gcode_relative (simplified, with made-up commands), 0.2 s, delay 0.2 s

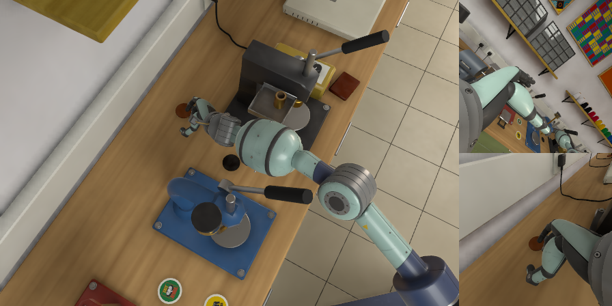R 517 -880 37, 66 -13 -74, -32 -94 -12, 38, tips 16 10 114, 15 83 115, 6 44 74, -10 40 66. L 478 105 471, -18 -98 -5, -98 19 -7, 96, tips 15 12 123, 21 -106 124, 4 -106 125, -13 -107 122. Camera 490 -375 991, -8 -37 -93, -98 20 1

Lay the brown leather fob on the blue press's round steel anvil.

T1 G91 G1 X0.5 Y-1.0 Z-3.6 A-0.7 B-0.4 C-0.1 S38.4
